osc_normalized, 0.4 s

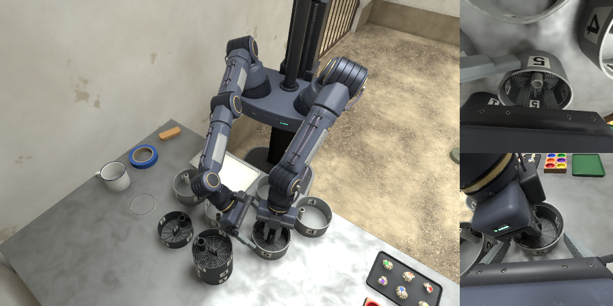R 668 162 61, -6 76 -65, 100 8 0, 107. L 663 207 42, 29 5 -96, -18 98 0, 22. Camera 1059 283 871, -58 -32 -75, -47 88 -1

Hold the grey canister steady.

[0.004, -0.010, -0.010, 0.000, 0.000, 0.000, -1.00, -0.015, -0.003, 0.089, 0.000, 0.000, 0.000, 0.60]
